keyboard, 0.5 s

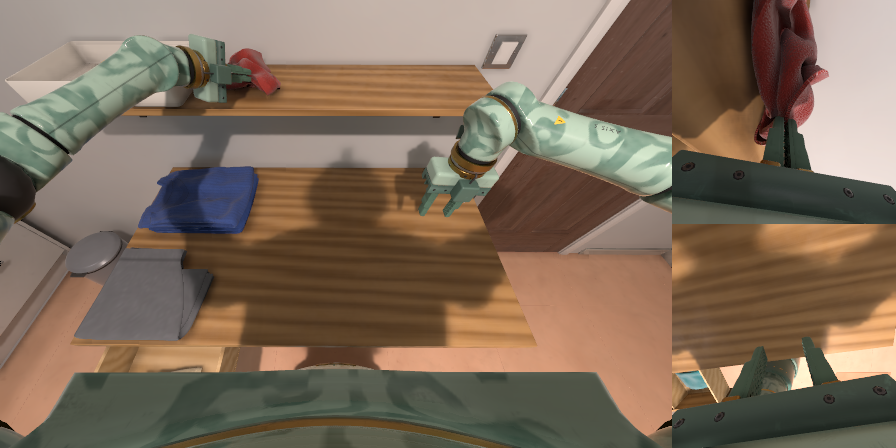R 212 402 324, -9 100 1, 100 9 2, 45. L -217 264 625, 47 41 78, 21 -91 35, 3. Base. Head 0 54. Camera 1474, 0 81 58, 100 0 0

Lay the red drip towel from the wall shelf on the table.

L> d13 r44 s14 k5 j3 x3
